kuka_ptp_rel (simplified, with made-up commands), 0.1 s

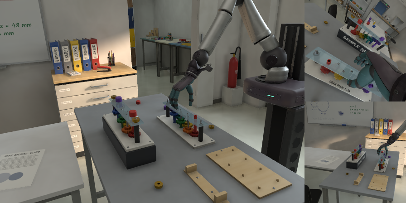R joints 58 33 39 120 45 1 -72, 492 -112 132, 1 10 -100, 100 -2 1, 62, tips 15 8 125, 21 85 126, 4 86 125, -13 86 122, -27 88 109. Torso joints 753. Base. Camera 1068 787 532, -39 -86 -34, -90 43 -4

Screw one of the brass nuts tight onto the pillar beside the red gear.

PTP_REL {A1 0.12, A2 0.04, A3 0.05, A4 0.01, A5 -0.05, A6 -0.01, A7 -0.04}
GRIP(62.1)
